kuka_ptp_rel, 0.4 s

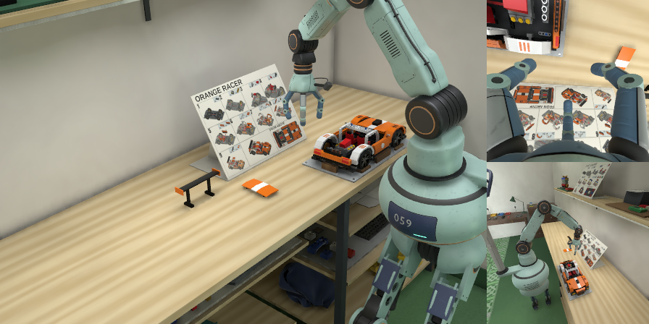R joints 99 30 104 17 53 -88, -65 -473 176, 9 7 -99, 93 -37 6, 91, tips 0 -61 147, 42 24 147, -45 26 146. Torso joints 261. Base. Camera 1339 641 928, -63 -63 -45, -69 72 -5

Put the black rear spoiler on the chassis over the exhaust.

PTP_REL {A1 -9.81, A2 3.03, A3 -6.50, A4 -1.38, A5 2.45, A6 5.74}
GRIP(64.0)
SET_thumb({thumb_x 0.0, thumb_y 12.5, thumb_z 0.0})
SET_index({index_x -5.8, index_y -3.5, index_z 0.0})
SET_middle({middle_x 8.6, middle_y -5.3, middle_z 0.0})
